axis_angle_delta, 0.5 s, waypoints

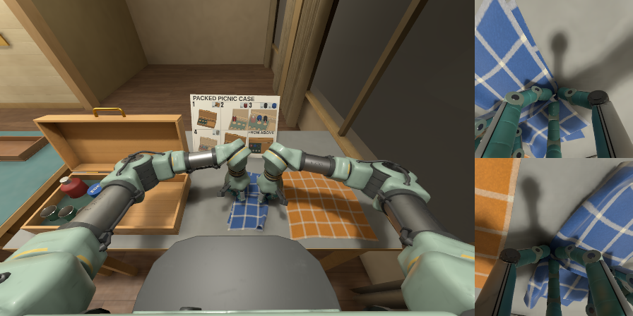R 441 -119 812, 1 3 -100, 17 99 3, 9, tips 0 -16 143, 9 6 142, -10 6 142. L 455 -7 811, 0 -3 -100, 16 99 -3, 10, tips 0 15 143, 10 -6 142, -10 -6 142. Base. Head 0 46. Camera 105 -1 1391, 70 0 -72, -1 -100 0

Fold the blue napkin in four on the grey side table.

right position: 0.0 0.5 -0.4; rotation: 0.98 0.07 0.20 0.4; gripper: 0.0; thumb: 0.0 0.4 0.0; index: -0.2 -0.2 -0.1; middle: 0.4 -0.2 -0.1
left position: -0.1 -0.4 -0.4; rotation: -0.80 0.57 -0.16 0.4; gripper: 0.0; thumb: 0.0 -0.2 0.0; index: -0.3 0.1 0.0; middle: 0.2 0.2 -0.1
